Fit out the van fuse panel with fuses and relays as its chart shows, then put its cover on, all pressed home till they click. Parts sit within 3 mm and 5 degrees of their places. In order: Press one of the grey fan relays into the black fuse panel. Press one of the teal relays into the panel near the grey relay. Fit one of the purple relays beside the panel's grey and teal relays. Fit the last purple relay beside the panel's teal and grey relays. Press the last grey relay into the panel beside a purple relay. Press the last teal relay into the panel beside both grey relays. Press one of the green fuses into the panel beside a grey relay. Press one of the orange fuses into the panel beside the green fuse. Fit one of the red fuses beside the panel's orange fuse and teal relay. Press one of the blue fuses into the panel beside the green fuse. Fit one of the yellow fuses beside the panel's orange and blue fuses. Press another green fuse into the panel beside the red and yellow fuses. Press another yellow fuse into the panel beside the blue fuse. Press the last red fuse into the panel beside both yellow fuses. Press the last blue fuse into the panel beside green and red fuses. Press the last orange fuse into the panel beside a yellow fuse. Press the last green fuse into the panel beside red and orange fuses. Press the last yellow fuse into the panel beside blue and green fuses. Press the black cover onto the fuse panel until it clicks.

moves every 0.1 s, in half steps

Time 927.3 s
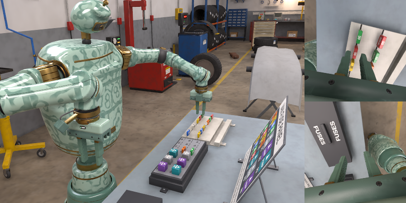C519 R457601419500600500408500538040e386553409 L565640605500600501590500457022e512565650

L498530501
L498528501
L498518501
L498510501
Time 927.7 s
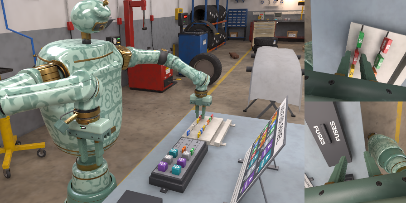C519 R457601419500600500408500538040e386553409 L565645605500600501590500457022e513566649

L500504500
L500502500
hold
L500498500500500500478
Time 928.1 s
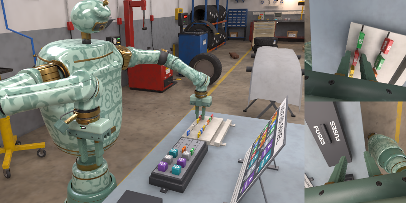C519 R457601419500600500408500538040e386553409 L565646605500600501590500457022e513566649

L500498500
hold
hold
L498496501
L498472501
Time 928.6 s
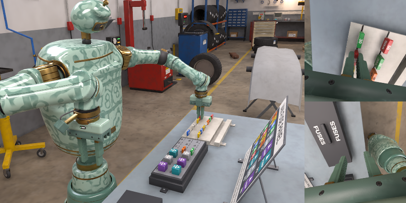C519 R457601419500600500408500538040e386553409 L565646605500600501590500457007e513566649

L499444498
L494426487
L486426471
L477438449e510482493
